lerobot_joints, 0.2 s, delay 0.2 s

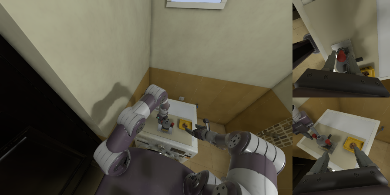R joints 24 -13 95 74 92 38 36, 415 -205 220, 57 42 -71, 59 -81 0, 80. L joints -21 57 15 84 1 26 -99, 457 31 123, 0 0 -100, 88 -48 0, 35. Torso joints 890. Base. Camera -5 23 918, 64 21 -74, 31 -95 0
{"right_j1.pos": 24.2, "right_j2.pos": -13.2, "right_j3.pos": 95.4, "right_j4.pos": 74.2, "right_j5.pos": 92.2, "right_j6.pos": 37.8, "right_j7.pos": 35.8, "right_grip.pos": 85, "left_j1.pos": -20.8, "left_j2.pos": 56.5, "left_j3.pos": 14.7, "left_j4.pos": 83.8, "left_j5.pos": 1.4, "left_j6.pos": 25.6, "left_j7.pos": -98.9, "left_grip.pos": 37, "t1.pos": 889.7, "forward.pos": 0.0, "left.pos": 0.0, "turn_left.pos": 0.0}

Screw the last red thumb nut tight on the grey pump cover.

{"right_j1.pos": 24.2, "right_j2.pos": -13.2, "right_j3.pos": 95.4, "right_j4.pos": 74.2, "right_j5.pos": 92.2, "right_j6.pos": 37.8, "right_j7.pos": 35.8, "right_grip.pos": 85, "left_j1.pos": -20.8, "left_j2.pos": 56.3, "left_j3.pos": 15.3, "left_j4.pos": 83.5, "left_j5.pos": 1.6, "left_j6.pos": 25.5, "left_j7.pos": -47.0, "left_grip.pos": 37, "t1.pos": 889.8, "forward.pos": 0.1, "left.pos": 0.0, "turn_left.pos": 0.0}
